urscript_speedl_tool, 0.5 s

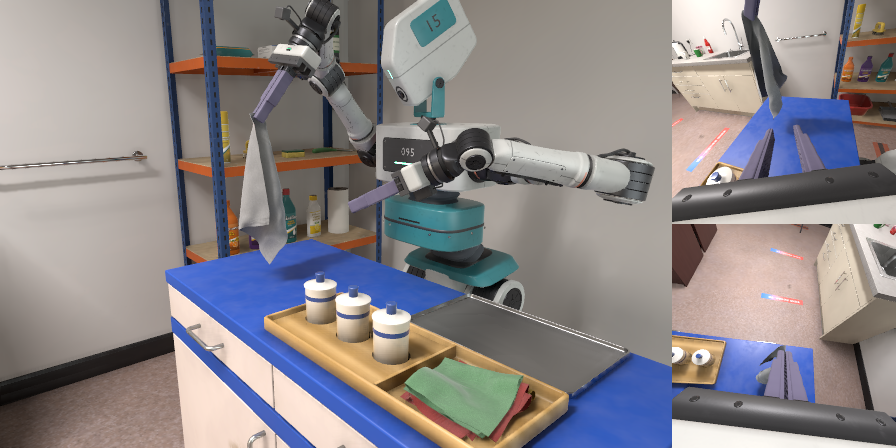R -165 22 1080, -53 81 -23, -56 -13 82, 2. L 49 203 1000, -77 46 44, 50 0 87, 36. Base. Camera 404, 0 24 97, 100 1 0

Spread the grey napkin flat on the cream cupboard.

speedl(in_tool([0.000, 0.000, 0.000, 0.00, 0.00, 0.00]), a=5) # right
rq_move(255) # right
speedl(in_tool([0.063, 0.010, 0.023, 0.15, 0.47, -0.05]), a=5) # left
rq_move(189) # left
set_base([0.000, 0.000, 0.000])
